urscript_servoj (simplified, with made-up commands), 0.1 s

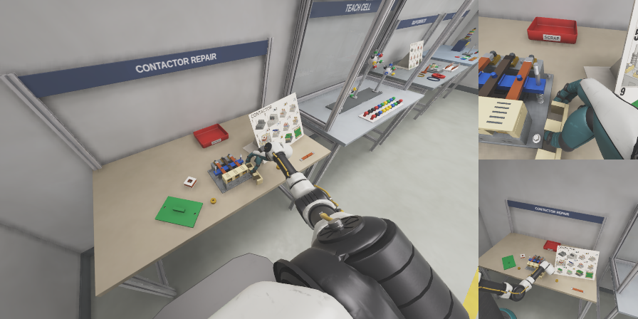R joints 21 34 66 62 -58 0, 535 -410 33, 5 52 -85, 98 -19 -5, 49, tips 15 15 124, 23 78 125, 7 80 125, -10 40 59, -21 40 54. Torso joints 455. Base. Head -32 46. Camera 60 -48 708, 59 -36 -72, -52 -85 0
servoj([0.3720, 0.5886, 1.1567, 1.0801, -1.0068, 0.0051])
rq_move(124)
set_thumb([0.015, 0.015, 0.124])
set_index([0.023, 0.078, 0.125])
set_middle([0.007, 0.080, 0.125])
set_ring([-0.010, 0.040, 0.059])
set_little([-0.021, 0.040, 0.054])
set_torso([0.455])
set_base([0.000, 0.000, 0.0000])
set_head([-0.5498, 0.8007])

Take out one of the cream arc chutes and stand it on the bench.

servoj([0.3649, 0.6010, 1.1843, 1.0812, -1.0176, 0.0269])
rq_move(163)
set_thumb([0.016, 0.034, 0.121])
set_index([0.022, 0.069, 0.124])
set_middle([0.006, 0.070, 0.123])
set_ring([-0.010, 0.041, 0.057])
set_little([-0.021, 0.041, 0.052])
